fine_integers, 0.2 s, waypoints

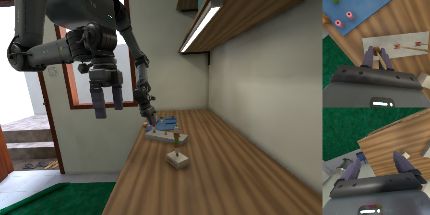R 239 -290 298, 0 0 -100, 0 100 0, 94. L 244 169 100, 22 31 -93, 82 -57 0, 21. Base. Camera 488 -696 394, -20 96 -21, 98 20 -6
23931,-28994,29805,-27,31403,1,9400,24369,16924,9982,-25924,-13505,-5081,2109,0,0,0

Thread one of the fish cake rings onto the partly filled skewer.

23929,-28993,29808,-28,31404,1,9400,24363,16929,10008,-25925,-13503,-5079,3609,-1,1,0
